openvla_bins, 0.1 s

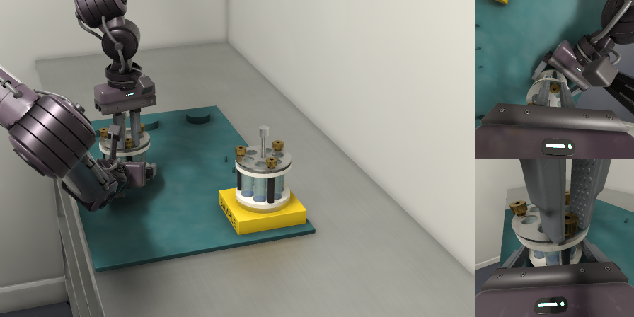R -233 20 1575, 5 -10 99, 100 2 -5, 103. L -219 -36 1506, 0 90 44, -87 22 -45, 20. Base. Camera 748, 0 -90 -44

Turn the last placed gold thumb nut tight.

128 128 128 128 128 128 220 128 128 128 128 163 146 1 128 128 128
